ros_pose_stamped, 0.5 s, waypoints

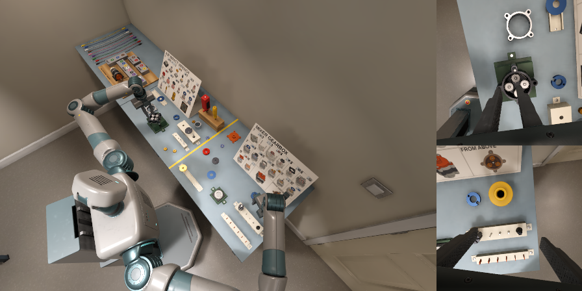R 602 -239 153, 0 0 -100, 0 -100 0, 128. L 277 623 132, 0 0 -100, 97 25 0, 29. Base. Camera 345 -317 1173, 20 45 -87, 91 -42 -1
right_pose: {position: {x: 0.6025, y: -0.2389, z: 0.1532}, orientation: {x: 1.000, y: -0.001, z: -0.001, w: 0.001}}
right_gripper: {position: 0.1280}
left_pose: {position: {x: 0.2767, y: 0.6234, z: 0.1321}, orientation: {x: 0.612, y: 0.791, z: 0.001, w: 0.000}}
left_gripper: {position: 0.0293}
base: {forward: 0.0000, left: 0.0000, turn_left: 0.000}

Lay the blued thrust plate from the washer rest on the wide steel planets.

right_pose: {position: {x: 0.6024, y: -0.2393, z: 0.1527}, orientation: {x: 1.000, y: -0.001, z: -0.001, w: 0.001}}
left_pose: {position: {x: 0.2767, y: 0.6234, z: 0.1441}, orientation: {x: 0.612, y: 0.791, z: 0.001, w: 0.000}}
